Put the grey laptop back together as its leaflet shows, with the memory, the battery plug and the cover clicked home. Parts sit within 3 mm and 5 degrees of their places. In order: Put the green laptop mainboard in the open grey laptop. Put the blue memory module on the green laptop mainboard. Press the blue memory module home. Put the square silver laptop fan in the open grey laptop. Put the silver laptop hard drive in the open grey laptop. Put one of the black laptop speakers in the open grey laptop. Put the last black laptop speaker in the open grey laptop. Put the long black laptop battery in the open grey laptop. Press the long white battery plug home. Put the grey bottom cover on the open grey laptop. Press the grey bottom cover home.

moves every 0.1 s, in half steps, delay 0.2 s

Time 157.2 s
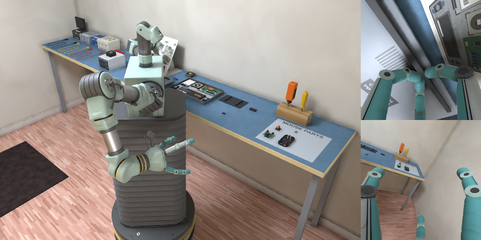C533 R505675470586508550550504413142t500418647i571541647m429541647e437608466 L456739789500600500567500574007t500517632i503493631m492493631e427662727

L501426499490500509500i474521459m526518464
L501436499491500508500
L500456500494500505500
L501476499
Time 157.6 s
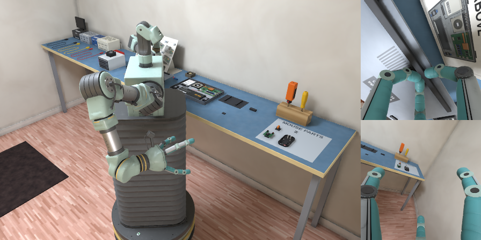C533 R505675470586508550550504413142t500418647i571541647m429541647e437607466 L456728788495600495567507574007t500516632i503493632m492493632e431655729

hold
hold
hold
L499496499
L500496497499500501500
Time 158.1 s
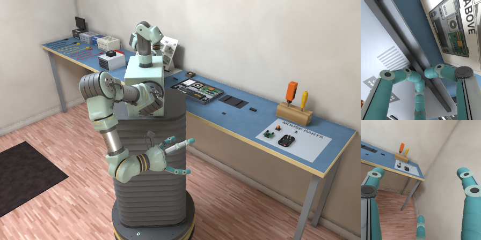C533 R505675470586508550550504413142t500418647i571541647m429541647e437608466 L456724789493600493567510574007t500516632i503493632m492493632e433652729

L510496491
L524494481
L548494464
L572492448
L594494434
L604494427e503502500
